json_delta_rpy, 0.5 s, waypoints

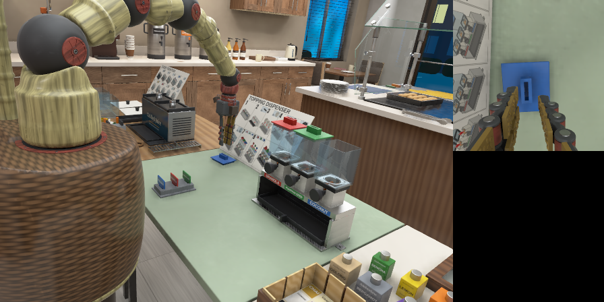R 774 233 859, -2 -1 -100, -100 5 2, 24. Base. Camera -195 -728 1337, 67 65 -36, 72 -69 8

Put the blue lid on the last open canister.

{"arm": {"position": {"x": 1.7, "y": 2.1, "z": -21.3}, "rotation": {"roll": 0.5, "pitch": -0.7, "yaw": 0.0}}}
